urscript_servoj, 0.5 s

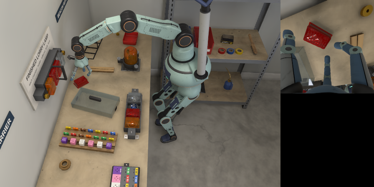R joints 3 54 56 0 62 149, 643 -43 76, -1 -1 -100, -89 -46 1, 88, tips 0 -97 140, 26 15 147, -26 15 147. Torso joints 271. Base. Camera 539 1276 1323, -14 -64 -76, -98 22 0
servoj([0.0611, 0.9451, 0.9759, -0.0025, 1.0833, 2.6052])
rq_move(97)
set_thumb([0.000, -0.097, 0.140])
set_index([0.026, 0.015, 0.147])
set_middle([-0.026, 0.015, 0.147])
set_torso([0.271])
set_base([0.000, 0.000, 0.0000])

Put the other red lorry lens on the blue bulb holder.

servoj([0.0599, 0.9584, 0.9742, -0.0016, 1.0660, 2.6035])
rq_move(98)
set_thumb([0.000, -0.096, 0.140])
